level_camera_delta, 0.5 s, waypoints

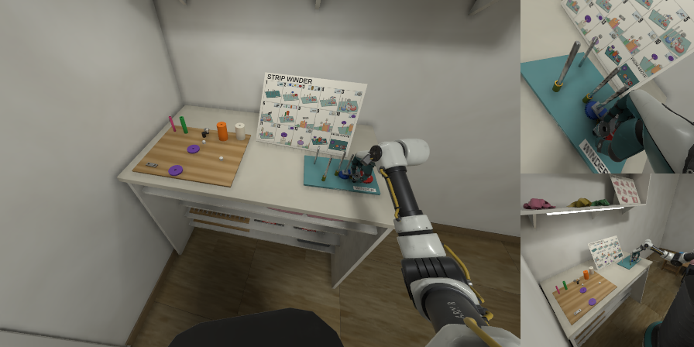R 365 549 515, 0 100 0, -20 0 98, 16, tips 15 24 124, 15 69 126, 6 43 72, -9 40 65, -21 39 58. Base. Head -8 43. Camera 598, 0 72 69, 100 0 0

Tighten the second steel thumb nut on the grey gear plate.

R499501500500500501494t500504500i500494500m500501503r500500500l500500501 B500500500
